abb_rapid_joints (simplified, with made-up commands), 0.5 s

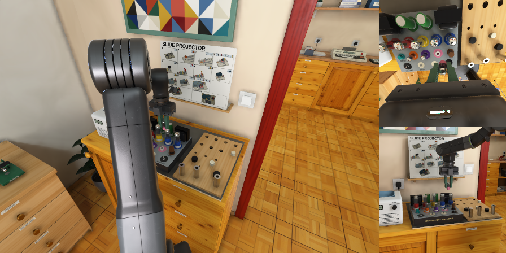R joints 12 37 69 0 74 37, 587 -183 213, 0 -1 -100, -76 -65 1, 20. Torso joints 480. Base. Camera -87 -34 689, 75 -31 -58, -38 -92 0
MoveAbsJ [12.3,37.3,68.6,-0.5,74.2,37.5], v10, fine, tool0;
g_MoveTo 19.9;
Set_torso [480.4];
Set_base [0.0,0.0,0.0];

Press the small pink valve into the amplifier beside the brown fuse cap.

MoveAbsJ [10.0,42.7,73.5,-0.2,63.9,39.8], v200, fine, tool0;
g_MoveTo 0.0;
